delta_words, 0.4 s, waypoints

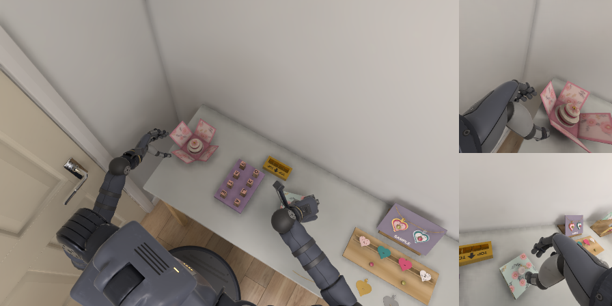R 250 1214 290, -5 96 27, 96 -3 27, 40, tips 15 19 124, 23 74 125, 6 74 126, -10 40 66, -22 39 60. L -240 1275 537, 75 64 15, 20 0 -98, 76, tips 15 -1 124, 21 -92 125, 4 -92 125, -13 -93 122, -28 -94 107. Base. Camera 1328, 0 93 37, 100 0 0

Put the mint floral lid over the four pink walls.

R left 2 down 20 away 3 close 7t500505499i500499500m500497499r500500500l500500500 L right 0 close 1t500500500i500500500m500500500r500500500l500500500 B500500500
